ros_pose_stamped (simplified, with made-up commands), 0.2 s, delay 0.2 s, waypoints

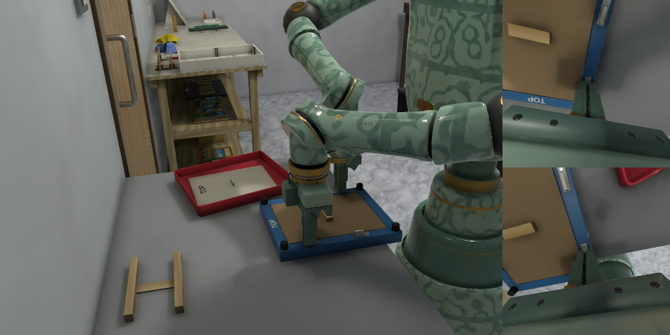R 358 33 38, -1 0 -100, -6 -100 0, 3. L 488 194 39, 0 0 -100, 6 100 0, 3. Base. Camera 716 830 506, -18 -88 -43, -97 23 -6
right_pose: {position: {x: 0.3582, y: 0.0329, z: 0.0382}, orientation: {x: -1.000, y: 0.030, z: 0.005, w: 0.002}}
right_gripper: {position: 0.0026}
left_pose: {position: {x: 0.4879, y: 0.1942, z: 0.0391}, orientation: {x: 0.031, y: 1.000, z: 0.001, w: 0.000}}
left_gripper: {position: 0.0026}
base: {forward: 0.0000, left: 0.0000, turn_left: 0.000}

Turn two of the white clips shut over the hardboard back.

right_pose: {position: {x: 0.3615, y: 0.0397, z: 0.0378}, orientation: {x: -0.934, y: 0.358, z: 0.004, w: 0.000}}
right_gripper: {position: 0.0003}
left_pose: {position: {x: 0.4846, y: 0.1867, z: 0.0386}, orientation: {x: 0.357, y: 0.934, z: 0.000, w: 0.000}}
left_gripper: {position: 0.0000}
base: {forward: 0.0000, left: 0.0002, turn_left: -0.001}
